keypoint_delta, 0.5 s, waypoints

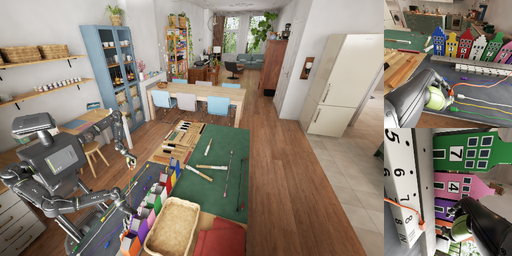R -384 987 522, 4 63 -78, 100 -2 4, 13, tips 15 28 124, 15 68 126, 6 43 75, -10 40 66, -21 39 60. L -518 958 989, 7 78 -62, -99 -2 -12, 1, tips 15 -36 124, 15 -60 126, 7 -45 64, -10 -43 58, -22 -42 52. Base. Camera 1077, -1 51 86, 100 2 0

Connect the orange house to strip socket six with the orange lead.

R501514503497494495506495497t500500501i500500500m500501499r500500498l499500499 L500500500505500500496499499t501493498i501508498m500500499r500500499l500500500 B500500500
